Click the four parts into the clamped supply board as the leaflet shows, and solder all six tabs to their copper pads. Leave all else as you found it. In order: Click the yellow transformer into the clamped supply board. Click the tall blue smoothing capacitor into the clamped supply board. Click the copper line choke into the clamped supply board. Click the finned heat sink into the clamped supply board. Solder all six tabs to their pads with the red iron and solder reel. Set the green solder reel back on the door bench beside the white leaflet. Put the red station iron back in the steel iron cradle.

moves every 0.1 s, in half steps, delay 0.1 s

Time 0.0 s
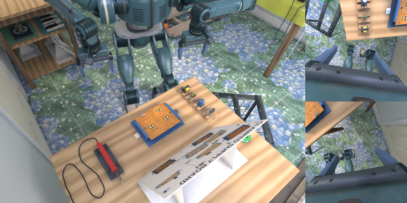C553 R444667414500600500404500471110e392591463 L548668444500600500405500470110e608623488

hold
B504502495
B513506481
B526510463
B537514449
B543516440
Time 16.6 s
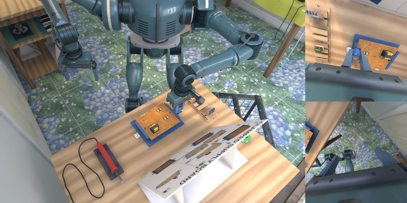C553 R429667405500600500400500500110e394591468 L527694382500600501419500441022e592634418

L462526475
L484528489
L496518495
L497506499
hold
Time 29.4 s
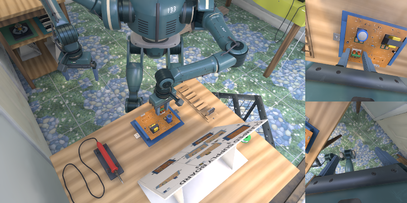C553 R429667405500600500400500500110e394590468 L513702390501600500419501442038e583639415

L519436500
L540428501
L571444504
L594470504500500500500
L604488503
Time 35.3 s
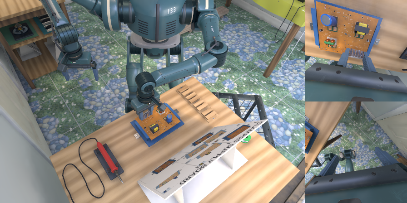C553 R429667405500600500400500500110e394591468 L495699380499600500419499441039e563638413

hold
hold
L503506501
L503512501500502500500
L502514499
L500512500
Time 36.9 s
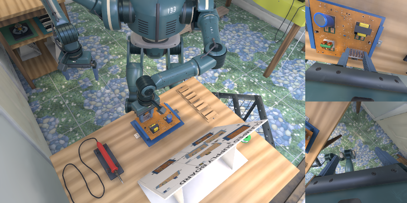C553 R429667405500600500400500500110e394591468 L495704380500600499419499442039e562641413

hold
L501530502
L501518502
L501506502
L501496502
L501492502
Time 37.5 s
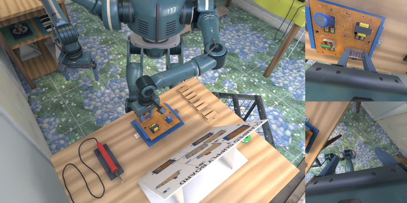C553 R429667405500600500400500500110e394591468 L495704380500600500419499442039e563641413

L501490502
hold
hold
L501492502502500499513
L501496502
L500498500500500500500
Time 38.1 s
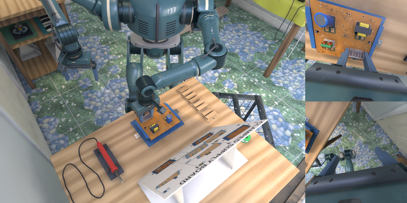C553 R429667405500600500400500500110e394591468 L496703380500600500419500442051e563640413

hold
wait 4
R497500499
R492498496497502499500
R482496491495504497500
R468492487490506495500e482508521
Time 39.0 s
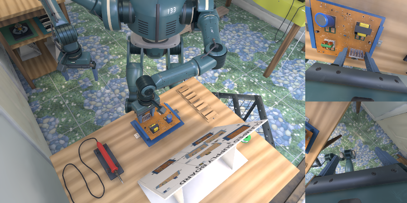C553 R428667404501600499400501501110e393592469 L496703380500600500419500442052e563640413

R456490483485508494500e474514530
R444488479483510493500e470524537 L500500500
R433490476480510492500e466536543
R425492477478512491500e461546547
R419500479477512489500e459556547
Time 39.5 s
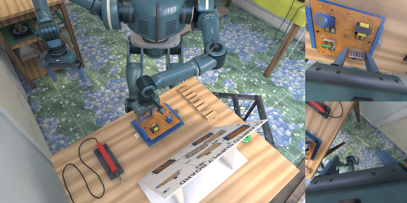C553 R413664398507598483401508509110e384600479 L496703380500600500419500442052e563640413

R417510477477512487500e460566545
R420520476475510487500
R428532473475508487500
R441546469477506487500e472598516
R458556461478502486500e478604505
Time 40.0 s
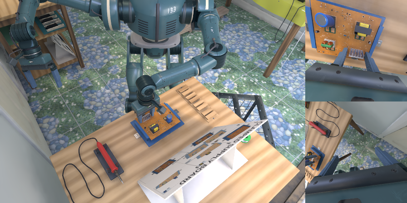C553 R392669392517590460404524514110e374623489 L496703380500600500419500442052e563640413

R480564452479498488500e485604488
R503568440480494490500e494604468
R527568430481488494500e506600454
R551562420482484496500e516590440
R575552414481480500500e525578429
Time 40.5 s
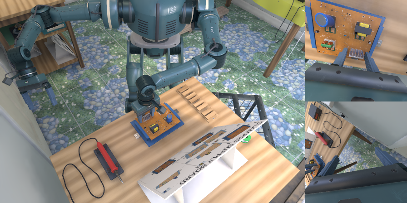C553 R393687376529579446407536502110e374651479 L496703380500600500419500442052e563640413

R592540410480476503500e532562420
R607526410481474506500e539550415
R614510413480472511500e544534411
R619498420479472513500e545520415
R618488429479472513500e547508421
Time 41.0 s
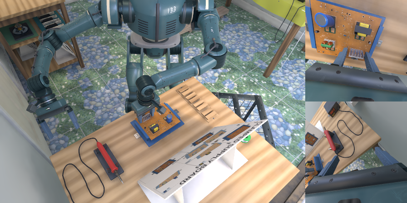C553 R421694351539570441408529473110e385663455 L496703380500600500419500442052e563640413

R614480437480474515500e547500427
R604476446482476515500e546492434
R591474457484478514500e542488444
R577474466484482514500e535484454
R563476475487486513500
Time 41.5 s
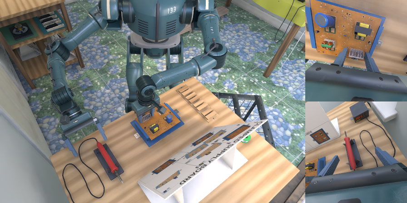C553 R450689336544566439415509448110e398661438 L496703380500600500419500442052e563640413

R547482482491490509500
R530488490494492506500
R513496496
hold
hold
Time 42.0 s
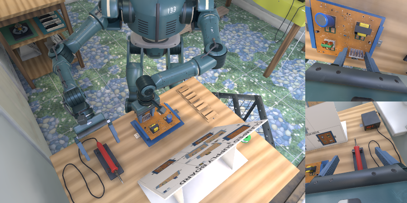C553 R459685333545565438419500442110e402660434 L496703380500600500419500442052e563640413

hold
R500500500500500500460 L503482501
R500500500500500500460 L505462503500498500512
R500500500500500500460 L519452506500490500500
R500502500500500500460 L535452509501482502500
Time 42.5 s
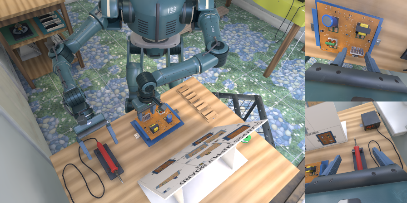C553 R459685333545564438419500442091e402660434 L496698381500600500420500441059e564638413

R500502500500500500460 L546452512501472502500
R500502500500500500464 L552454516501466502500
L556454517501464502500
R500502500 L560452516501462502500
L562458515503462501500
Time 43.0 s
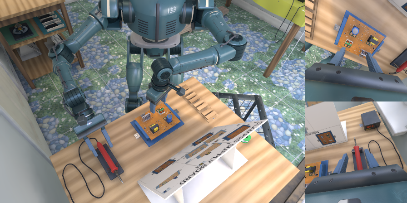C553 R459686333545564438419500442042e402660434 L512683385497600499443498418064e582630416

R500502500 L561468513503464501500
R500504500 L552480510503464503500
L540488508503464503500
R500504500 L534492506503464501500
L532494502503464501500
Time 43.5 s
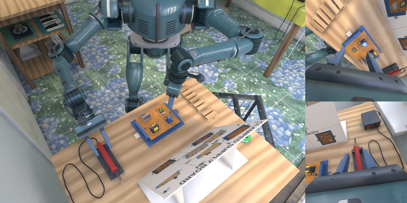C553 R459686333545564438419500442042e402660434 L525678388495600500475499403064e595627420

R500502500 L532498502503462501500
R500504500 L534500501501462502500
L535502503501464502500
R500504500 L534502501503464503500
L534504501503464503500
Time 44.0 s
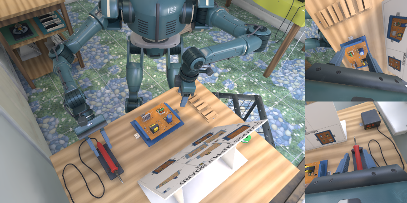C553 R459687333545564438419500442042e402661434 L534678388493600500511501401064e604628425

R500504500 L534504501503464501500e527494518
R500504500 L535504503504464501500
R500504500 L534502501503464503500
R500504500 L536504501503464503500
R500504500 L536504501504464501500
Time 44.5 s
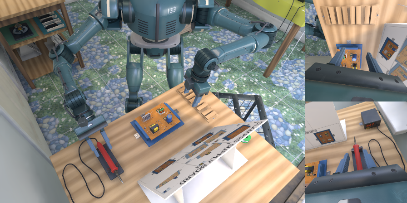C553 R459688333545565438419500442042e402661434 L544679389490600500544504410064e612628430

R500504500 L534504501504464501500
R500504500 L534504501503462503500
R500504500 L535504503503462503500
R500504500 L535504503505464503500
R500504500 L534504501504464501500
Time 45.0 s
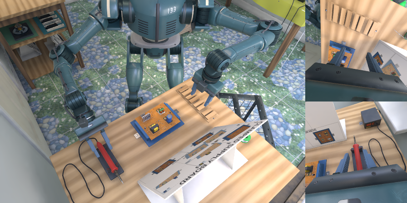C553 R459690333545564438419500442042e402662434 L553680389488599500572509431064e619629436

R500504500 L536504501504464501500
R500506500 L534504501505464503500
R500506500 L534504501505464503500
R500506500 L536504501505464503500
R500504500 L536504501505464503500
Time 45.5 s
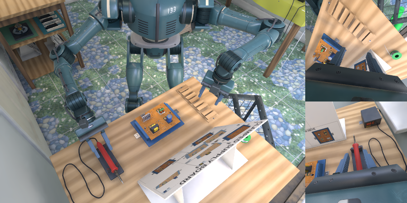C553 R459691333545564438419500442042e402662435 L563681390486599500591513461064e624631442

R500504500 L534504501505464503500
R500504500 L534504501504464501500
R500504500 L534504501504464501500e516496522
R500504500 L534504501507464502500
R500504500 L534504499507464502500
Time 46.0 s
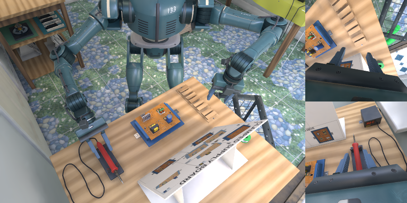C553 R459692333545564438419500442042e402663435 L573682390484599500599516495064e629631448

R500506500 L534506499507464502500
L533506497505464503500
R500502500 L530508494505464503500
R502502499 L527508493507464502500
R500504500 L527508491507464502500
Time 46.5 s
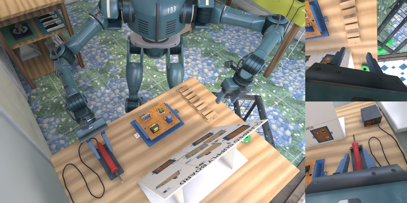C553 R459693333545564438419500442042e402663435 L581684389482598500594517530064e631632452

R500504500 L527510487507464502500
L528512484507464502500
R500502500 L527514480507464502500
R500504500 L528516478507464502500
L525518475507464502500
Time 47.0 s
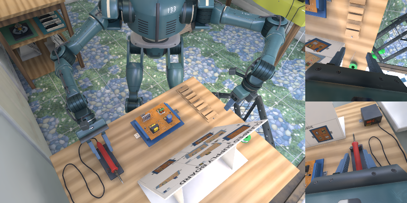C553 R459694333545564438419500442042e402663435 L589687384480598500578516561064e632634452

R500502500 L522518472507464502500
R500502500 L519520468507464502500
L518520466507464502500
R500502500 L518522466507464502500e486500477
R500502500 L518522466509464501500e484500478
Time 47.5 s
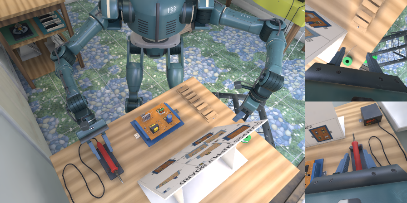C553 R459694333545564438419500442042e402664435 L594692377478598500555512583064e630635449

R500504500 L520520466509464501500e481500475
Re496498499 L520520464508464504500e483508474
L518518465507466502500
R500498500 L518522466509466501500
L518522466509466501500
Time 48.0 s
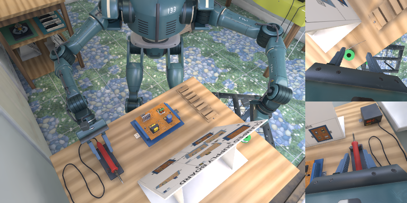C553 R459695333545564438419500442042e402663435 L600699366476597501520504598064e623637440

L516520472507468502500
L512514479505476503500
L508510485504484501500
R500502500 L504504492
L501500497
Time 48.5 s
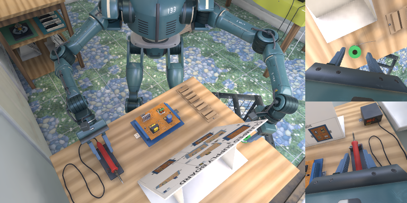C553 R459695333545565438419500442042e402663435 L603702361474597501500499600064e619639435

hold
hold
hold
R501512502 L502512499
R501524502498500501500 L502524499
R503532501 L502532499
